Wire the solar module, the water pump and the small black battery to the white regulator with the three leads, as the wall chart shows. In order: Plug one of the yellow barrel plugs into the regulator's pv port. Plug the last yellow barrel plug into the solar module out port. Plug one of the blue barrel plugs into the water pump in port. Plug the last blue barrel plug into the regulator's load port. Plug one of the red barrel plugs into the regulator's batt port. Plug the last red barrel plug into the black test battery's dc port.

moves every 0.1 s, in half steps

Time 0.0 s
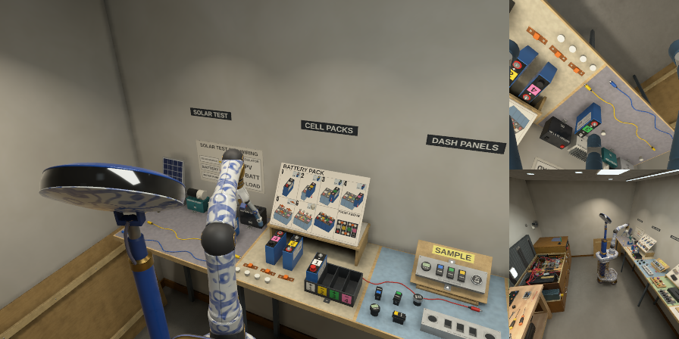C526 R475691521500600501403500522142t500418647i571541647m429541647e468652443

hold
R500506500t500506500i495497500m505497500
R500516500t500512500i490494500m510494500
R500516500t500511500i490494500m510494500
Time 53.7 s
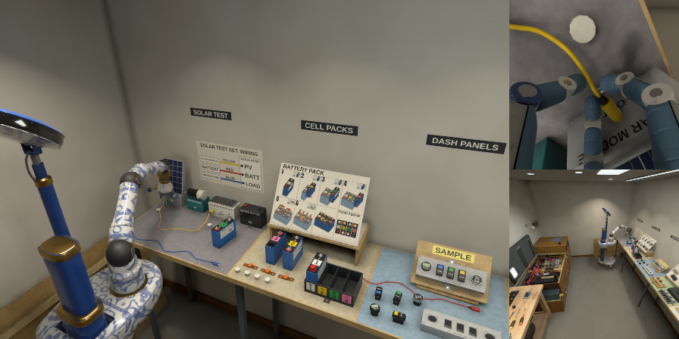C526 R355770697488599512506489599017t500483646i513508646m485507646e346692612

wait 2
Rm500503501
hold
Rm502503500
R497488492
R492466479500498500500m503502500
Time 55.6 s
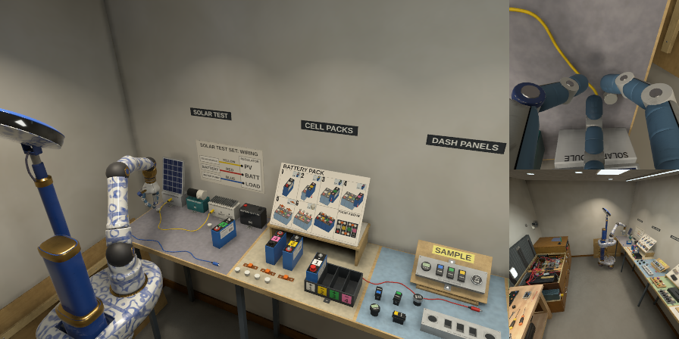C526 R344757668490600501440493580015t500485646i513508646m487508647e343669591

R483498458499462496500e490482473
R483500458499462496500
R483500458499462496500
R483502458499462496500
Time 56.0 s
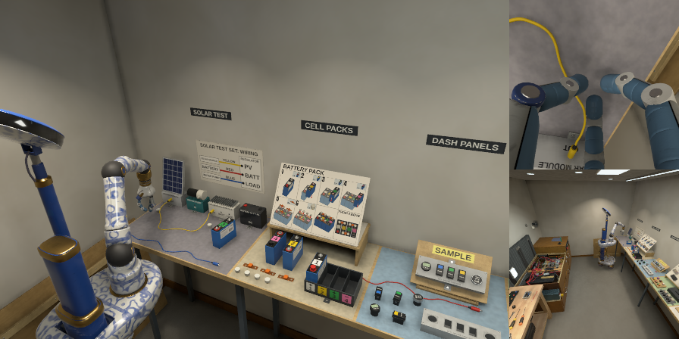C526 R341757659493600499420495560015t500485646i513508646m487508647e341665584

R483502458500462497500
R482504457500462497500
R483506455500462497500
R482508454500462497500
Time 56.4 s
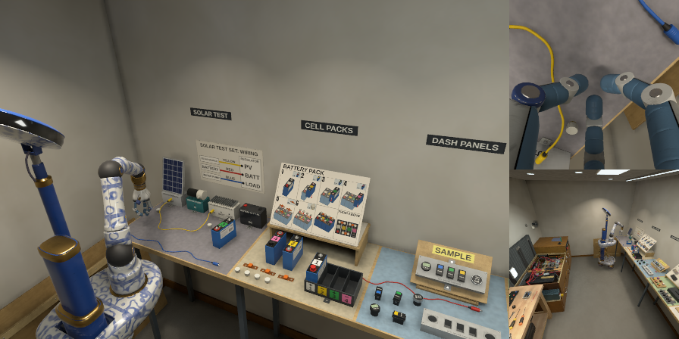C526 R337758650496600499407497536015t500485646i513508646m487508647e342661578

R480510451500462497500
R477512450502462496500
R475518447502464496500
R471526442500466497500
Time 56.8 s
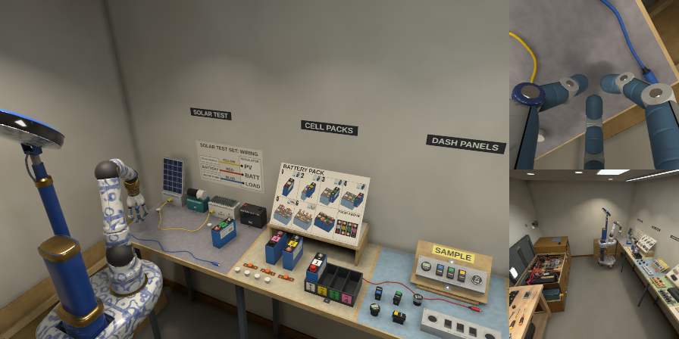C526 R333761640499600500400499510015t500485646i513508646m487508647e342658570

R472534449500474497500
R474540462500486500500
R481536479
R490522490
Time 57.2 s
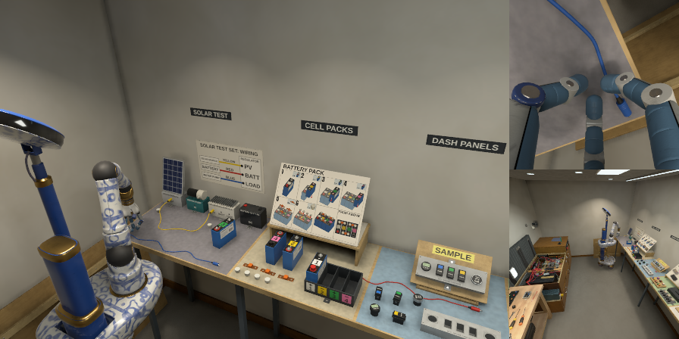C526 R328768632500600500400500497015t500485646i513508646m487508647e341657568

R495508496
R499502498
hold
hold
hold
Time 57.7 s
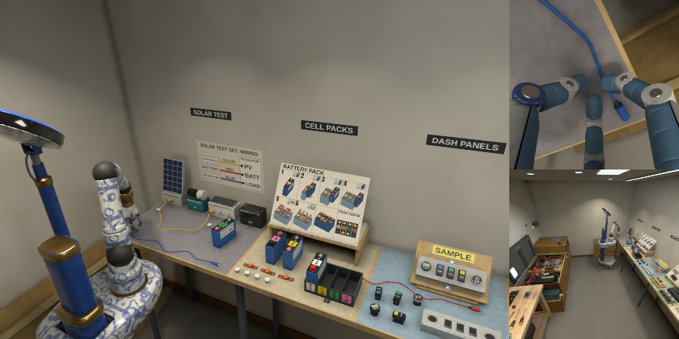C526 R327770631500600500400500497015t500485646i513508646m487508647e340658569

R487504506
R473510514
R462518519
R462522519
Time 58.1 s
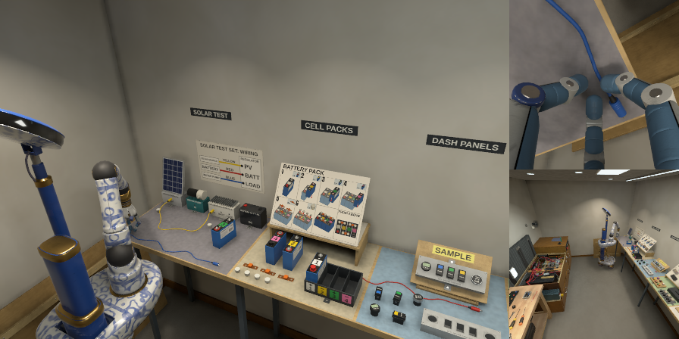C526 R322772633500600500400500497015t500485646i513508646m487508647e338659572

R470524516
R479526512
R487524506
R495520503
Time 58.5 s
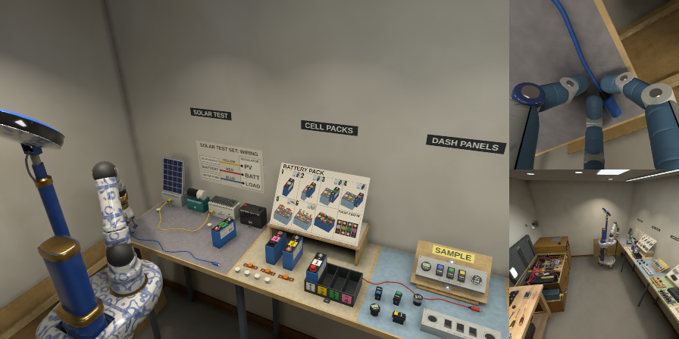C526 R317777636500600500400500497015t500485646i513508646m487508647e335662578

R500512500
hold
hold
Rt500504500i496498500m504498500
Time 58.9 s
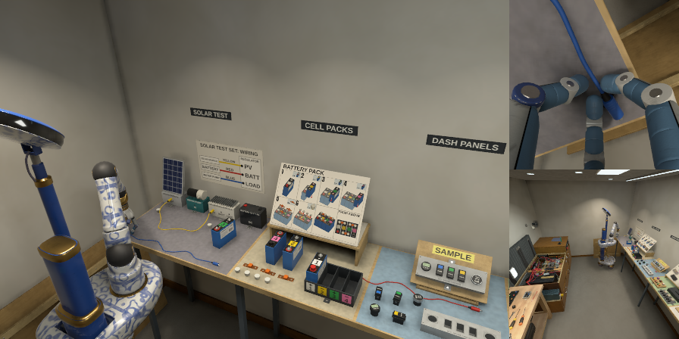C526 R317778636500600500400500497014t500485646i513508646m487508646e335662578

hold
Rt500504500i496497500m504497500
Rt500504500i496497500m504497500
Rt500504500m504497500
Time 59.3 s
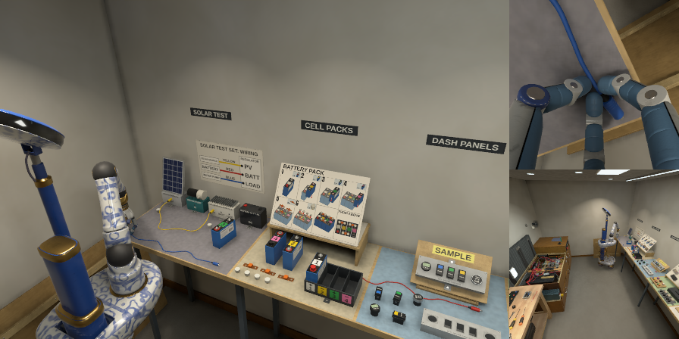C526 R317778636500600500400500497007t500488647i510507647m490506647e335662578

Rt500505500i496497500m504497500
Rt500506500i495497500m505497500
Rt500506499i494496499m506497499
Ri497498499m507496499
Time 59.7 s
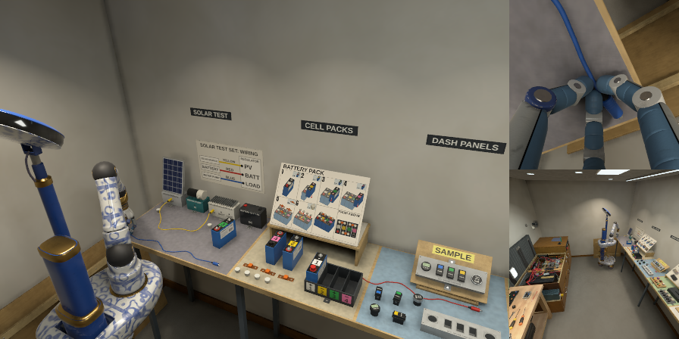C526 R317778636500600500400500497004t500491648i510506648m491505648e335662578

Rt500506497i494496497m506497497
Rt500509495i489494494m510495494
R502510499499500498500t500512494i485492491m513493491
R502504499t500512494i484491491m514492491
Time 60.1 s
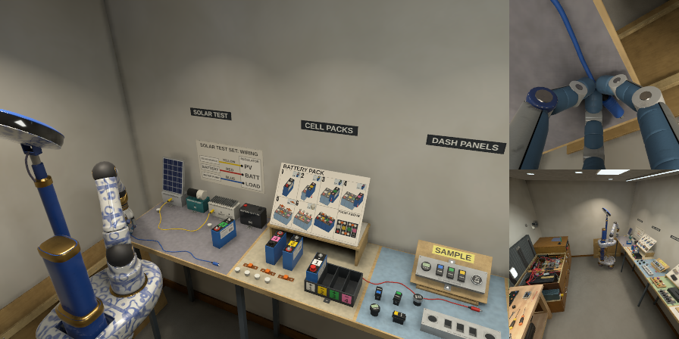C526 R317778636500600500400500497001t500493647i509505648m493503647e335662578

R503498500
R503488500
R502476499
R500468500
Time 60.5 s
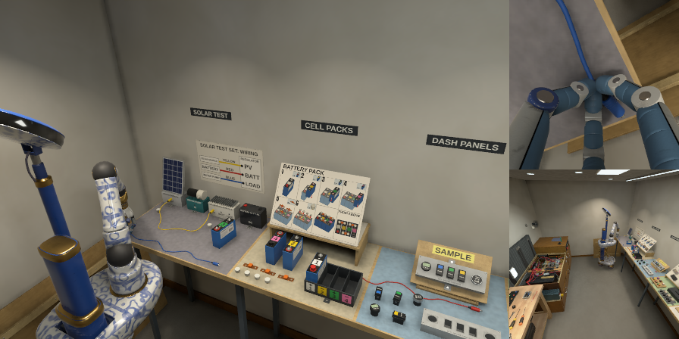C526 R317776636500600500400500497000t500494647i509505648m493503647e336661576

R500466500
R500472500
hold
hold
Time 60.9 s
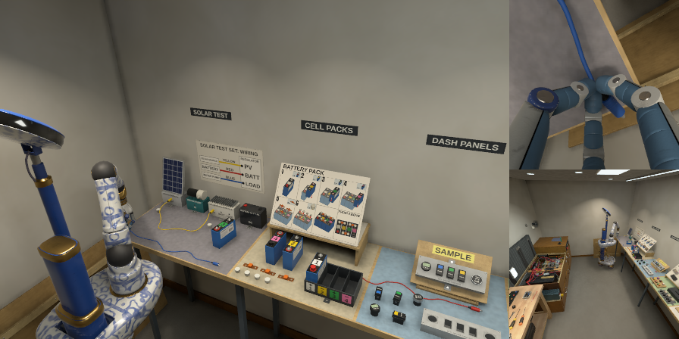C526 R317770636500600500400500497000t500494647i509505648m493503647e337660574

hold
hold
R508474504500504500500
R517452507502510499500
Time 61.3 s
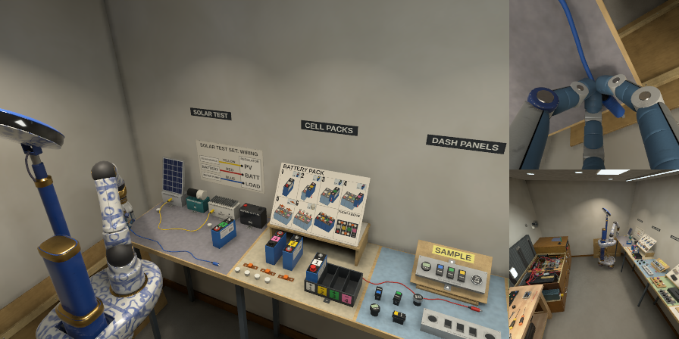C526 R318767637500600500400500499000t500494647i509505648m493503647e337660573

R532444511503522498500
R542454514505532497500
R550464519505536497500
R550472519505538497500
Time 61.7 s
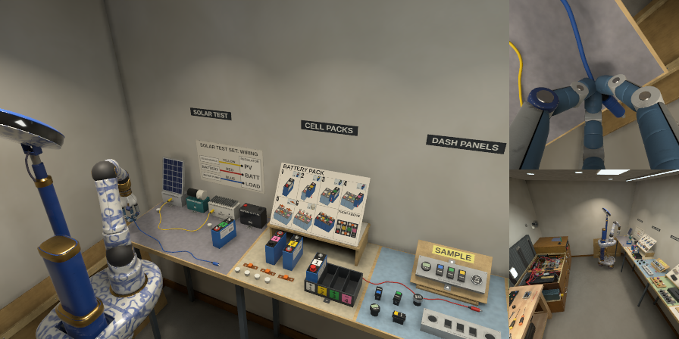C526 R327758640502600503402502521000t500494647i509505648m493503647e340657568

R549480517505538497500
R547486518505538497500
R544490518504536495500e495500503
R543490519504538495500
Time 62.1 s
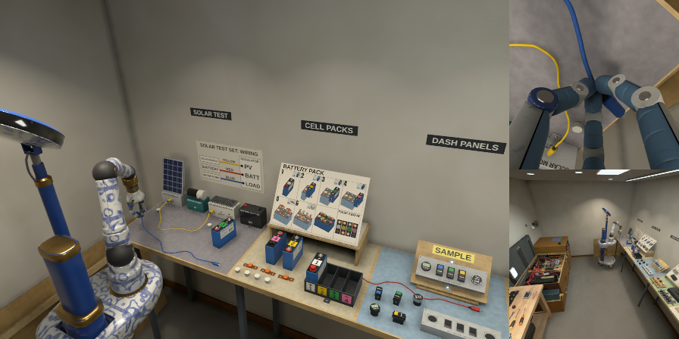C526 R337755644506600505412503547000t500494647i509504648m493503647e341657568

R542492517503538493500
R544494518503538493500
R542496517503536493500
R540498518504536492500
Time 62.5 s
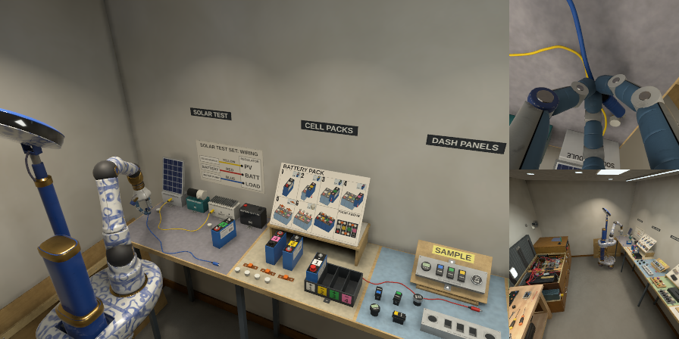C526 R346754648512599504428505569000t500494647i509504648m493503647e340658571

R542500517503538493500
R542500517503538493500
R542500517503538493500
R541500520503536493500
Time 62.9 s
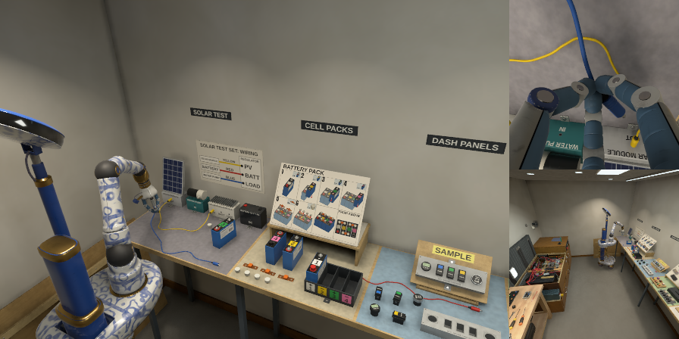C526 R354754651517599502450507586000t500494647i509504648m493503647e340660575

R541504520501536494500
R544504521500538493500
R545506522500538493500
R545508522500538493500
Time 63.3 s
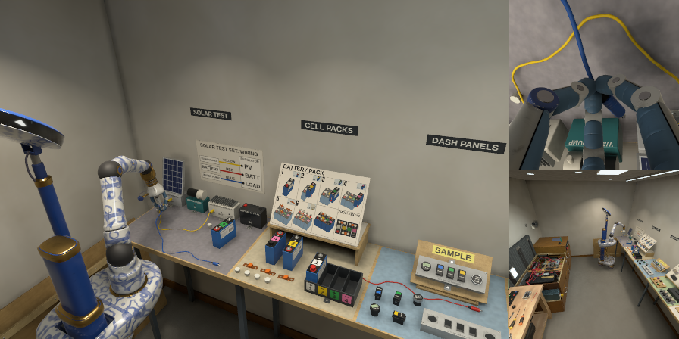C526 R364755656521598497475509596000t500494647i509504648m493503647e339664582

R546510524500536493500
R549512524500536493500
R552516529498538494500
R557522533498536494500
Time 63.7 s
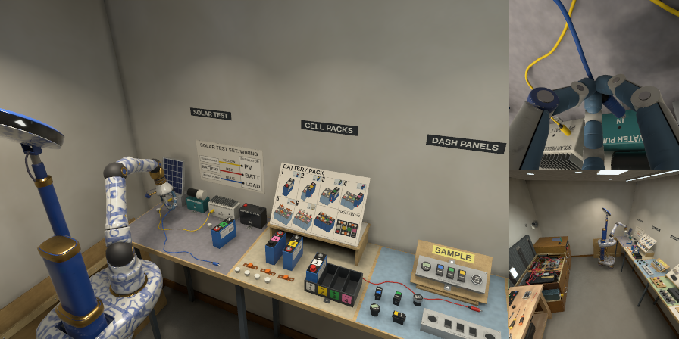C526 R374758661524597489502511599000t500494647i509504648m493503647e340670592

R562532539499526496500
R564542543500516497500
R551544538502508499500
R531538527
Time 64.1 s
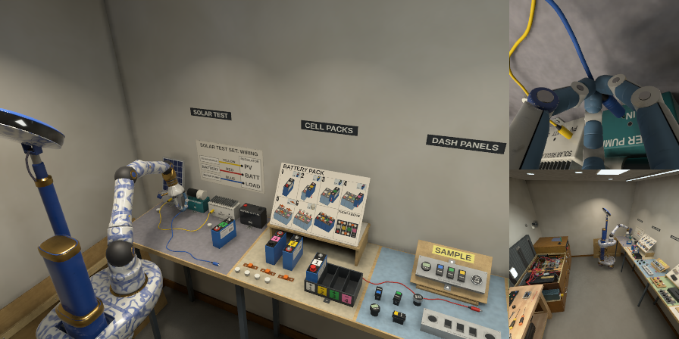C526 R386766669524596486514511598000t500494647i509504648m493503647e345681604

R513524515
R509512509
hold
hold
hold
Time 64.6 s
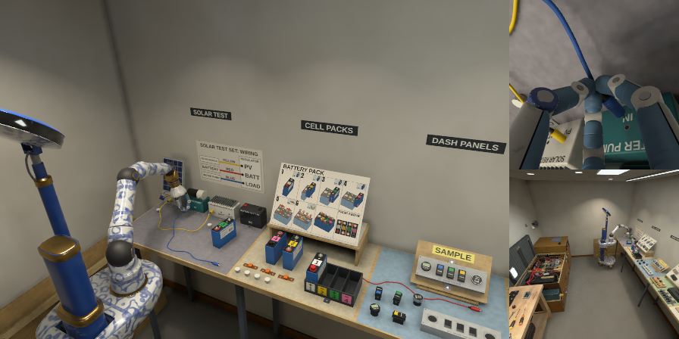C526 R387769671524596487513510599000t500494647i509504648m493503647e346684606

hold
R507496507
R516494513498502501500
R519498516
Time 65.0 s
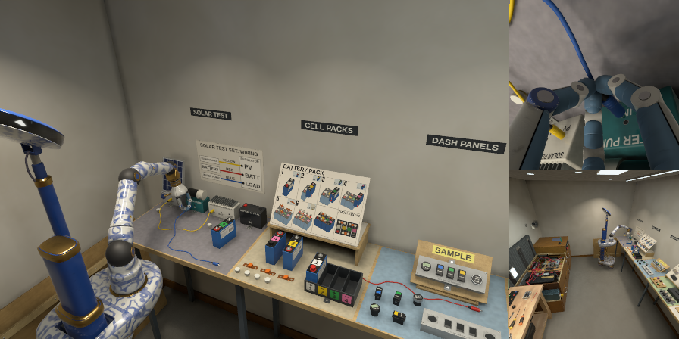C526 R389768672523596486514511598000t500494647i509504648m493503647e347685607

R515502514498502501500
R511502509
R509504506
R506504505
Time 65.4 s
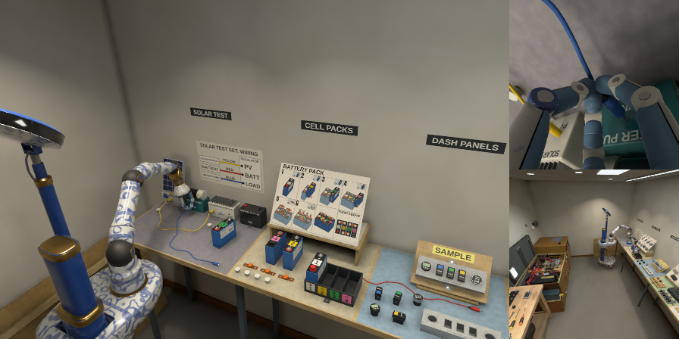C526 R391769674523596485514512598000t500494647i509504648m493503647e350688610

R505504504
R507504503
R507502503
R505502507
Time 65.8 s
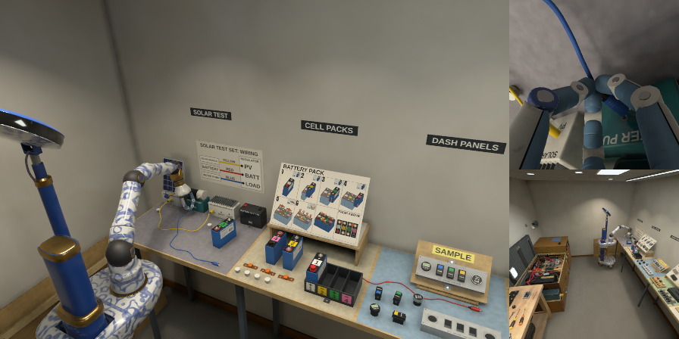C526 R392769675523596485514512598000t500493647i509504648m494502647e350689610

R506500508
hold
hold
hold
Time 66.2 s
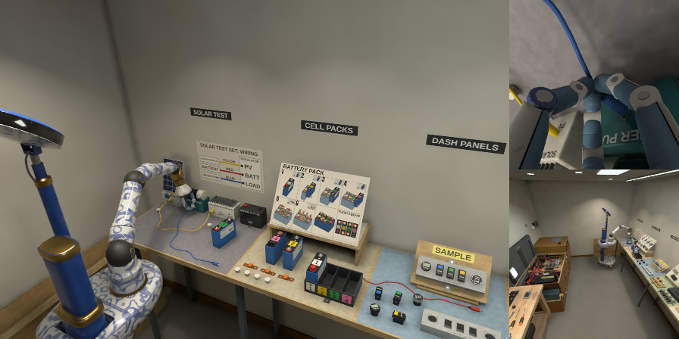C526 R393770675523596485515512598000t500492648i510503648m494501647e351690611

R494500495501506494500e479498498
R484500484500512490500e467490494
R476502480500516486500
R474504484500518486500
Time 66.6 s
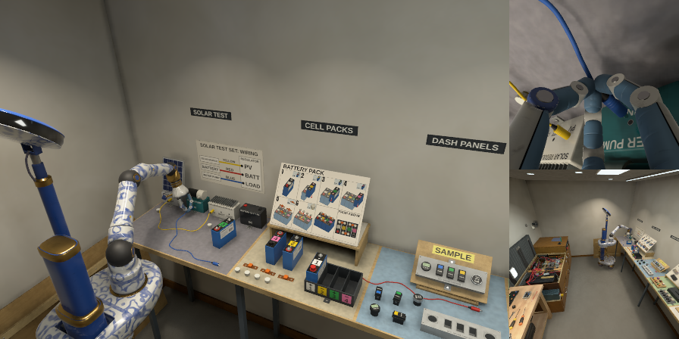C526 R390770672529594483524510597000t500493647i509503648m494502647e346689610

R472508498500518486500
R474510508499516488500
R484508509
R495504503498502497500
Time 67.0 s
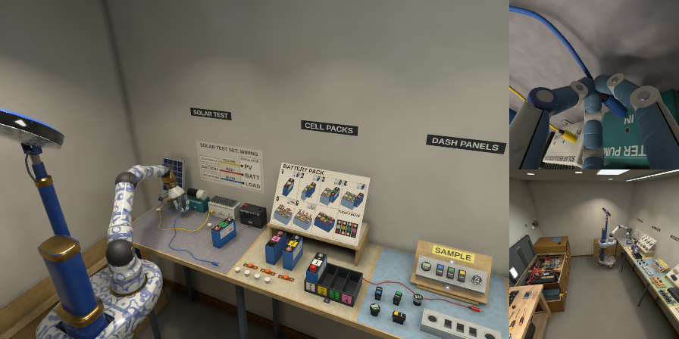C526 R385772673533592480533509594000t500493647i509503648m494502647e341691612

hold
R500498500500500500500
hold
R506496501500498503500
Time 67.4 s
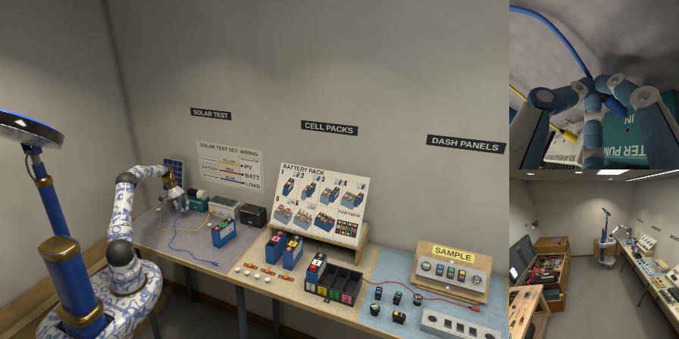C526 R385772673533592480533509594000t500493647i509503648m494502647e341692612

R516488501498492511500
R524482503497488517500
R525484504496486515500
R521492505498490511500
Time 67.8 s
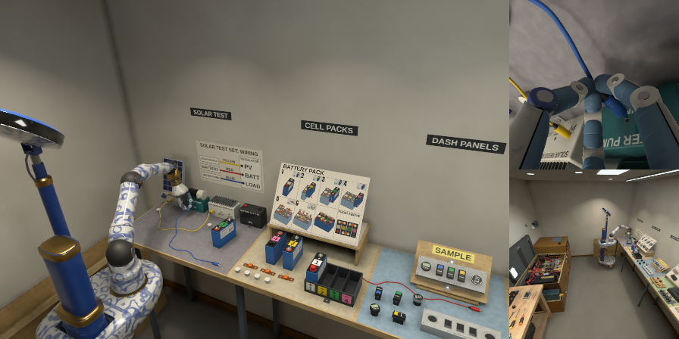C526 R390769674526594480524514596000t500493647i509503648m494502647e347691612

R515500504
R510502503500498503500
R507504503
R507502503
